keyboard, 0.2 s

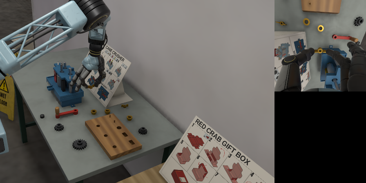R -173 819 1386, -8 100 -5, -85 -10 -52, 36, tips 0 -31 175, 30 95 176, 0 29 177, -30 99 175. Base. Camera 973, 5 52 85, 100 -10 0

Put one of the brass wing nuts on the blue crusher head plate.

> a16 r42 w13 q3 x15
